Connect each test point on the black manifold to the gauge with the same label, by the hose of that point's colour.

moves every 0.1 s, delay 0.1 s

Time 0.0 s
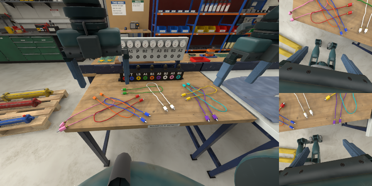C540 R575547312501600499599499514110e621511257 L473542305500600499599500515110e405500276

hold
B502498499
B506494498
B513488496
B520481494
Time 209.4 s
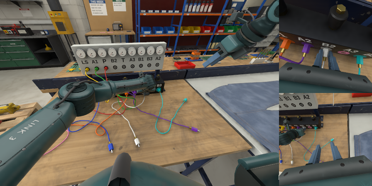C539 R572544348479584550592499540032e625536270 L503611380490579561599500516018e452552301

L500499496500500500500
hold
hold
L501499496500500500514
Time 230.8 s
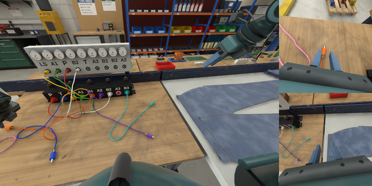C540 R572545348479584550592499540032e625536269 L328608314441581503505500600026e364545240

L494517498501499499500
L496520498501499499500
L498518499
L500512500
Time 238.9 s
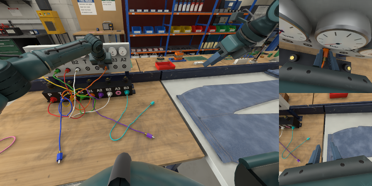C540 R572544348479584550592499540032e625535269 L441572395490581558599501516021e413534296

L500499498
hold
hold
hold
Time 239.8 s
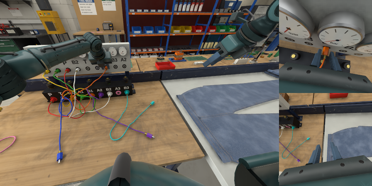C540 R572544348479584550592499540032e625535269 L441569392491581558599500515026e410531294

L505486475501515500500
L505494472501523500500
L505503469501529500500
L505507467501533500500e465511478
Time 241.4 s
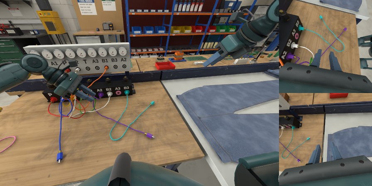C540 R572544348479584550592499540032e625535269 L442580328564577504506501400026e372549260

L478518446499535500500
L475520446499535499500
L472522447498535499500
L470525449498535500500e495503486
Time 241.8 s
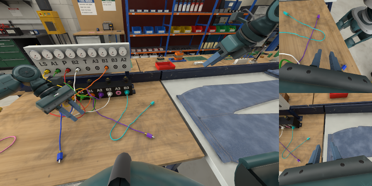C540 R572544348479584550592499540032e625535269 L433587306559576473458501409026e368552253

L469528453499533500500e495502485
L469530458499530500500
L476530468499523500500
L484528480499515501500
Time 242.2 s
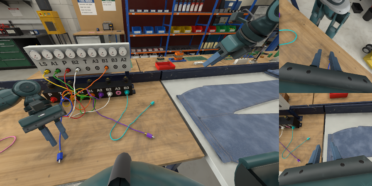C540 R572544348479584550592499540032e625535269 L421598286542575448422501438026e366553246

L492521491499508501500
L497514498
hold
hold
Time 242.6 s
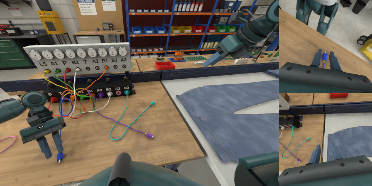C540 R572544348479584550592499540032e625535269 L417607280533574442413500450026e366556245

L500500500
hold
hold
L498504501
L497510502
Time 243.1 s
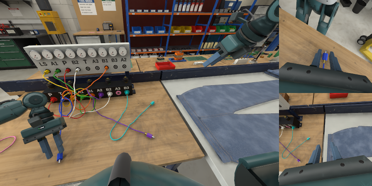C540 R572544348479584550592499540032e625535269 L417608280533574442413499450026e366556245

L496516502501500499500
L497519501
L498517500
L499512500
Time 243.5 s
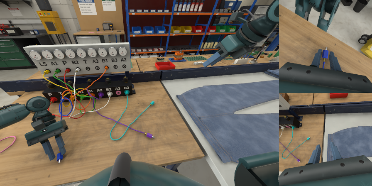C540 R572544348479584550592499540032e625535269 L415614281534574442413500450026e367558245

L500506501
hold
hold
L500500500500499500474
hold
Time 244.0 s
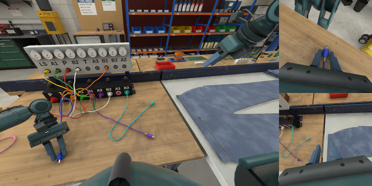C540 R572544348479584550592499540032e625535269 L415617281534574442414500450026e367559246

L500500500500500500500
hold
hold
hold
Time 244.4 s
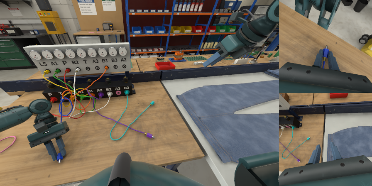C540 R572544348479584550592499540032e625535269 L415617281534574442414500449018e367559246

L500495500
L500488500
L500477500500499500500
L501469502500498500500
L503464508500493500500e498487499
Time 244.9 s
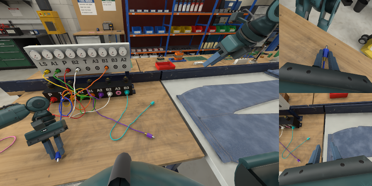C540 R572544348479584550592499540032e625535269 L415612281534574443414500449018e366557245

L507462516499486500500
L510463525499478500500
L512466533500472500500
L512469538500469499500
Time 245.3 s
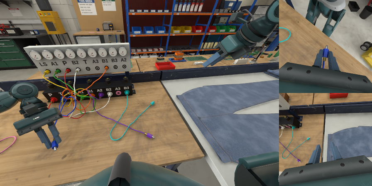C540 R572545348479584550592499540032e625535269 L418597287544575450425500434018e366553245

L512472540500468499500
L510474540500467499500
L509474541500467500500
L507474542500467500500e500492502
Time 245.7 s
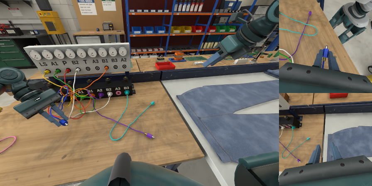C540 R572545348479584550592499540032e625535269 L423583306563574478467500405018e366550247

L505474543500468500500e501490505
L503477542500468500500e500491502
L502481542501468500500
L500486542501468499500
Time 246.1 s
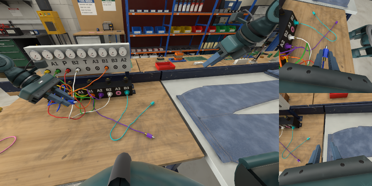C540 R572545348479584550592499540032e625535269 L425574321566575505508500400018e366547248

L498488541500467499500
L497491540500467500500
L496492540500467500500
L494493539500468499500
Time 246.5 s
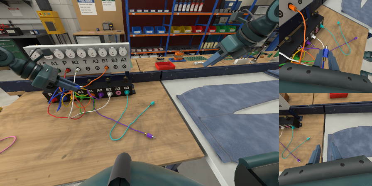C540 R572544348479584550592499540032e625535269 L424569339557575534552500415018e367545251

L492493538500468499500e506489513
L491493536500468500500
L491492535500467500500
L490493534500467500500
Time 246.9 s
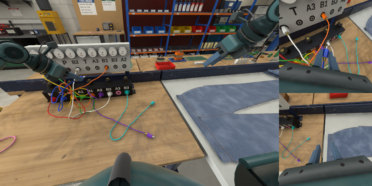C540 R572544348479584550592499540032e625535269 L421566355535575556585500447018e370541257

L489494532500468500500
L489495530500469500500
L489497529500471499500
L490505530500477499500
